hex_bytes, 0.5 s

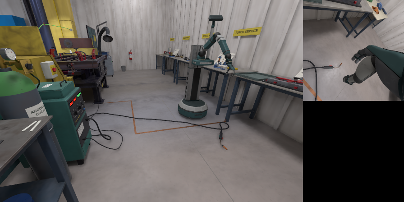R 1026 374 1652, -12 98 15, 40 18 -90, 60, tips 15 9 125, 21 85 125, 4 84 125. Base. Camera 1296, 0 41 91, 100 0 0

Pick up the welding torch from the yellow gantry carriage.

5587A091887C74B7D35F0800800800800800800800800800800800800
